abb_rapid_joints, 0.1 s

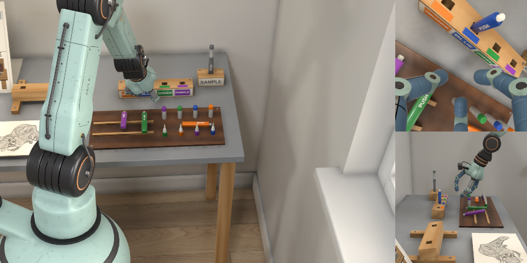R joints -7 19 126 -16 -3 77, 483 68 894, 48 9 -87, 53 -82 21, 37, tips 0 -27 147, 23 13 146, -23 13 147. Torso joints 250. Base. Camera -658 -606 2015, 65 29 -70, 41 -91 1
MoveAbsJ [-6.8,18.9,125.8,-15.9,-3.1,76.9], vmax, fine, tool0;
g_MoveTo 37.5;
Set_thumb [0.0,-26.9,146.9];
Set_index [22.9,13.2,146.5];
Set_middle [-23.4,13.3,146.8];
Set_torso [249.5];
Set_base [0.0,0.0,0.0];

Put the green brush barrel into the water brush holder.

MoveAbsJ [-7.6,19.4,122.1,-7.8,6.6,70.3], vmax, fine, tool0;
g_MoveTo 37.3;
Set_thumb [0.0,-26.7,146.9];
Set_index [22.3,13.1,146.6];
Set_middle [-23.9,13.3,146.9];
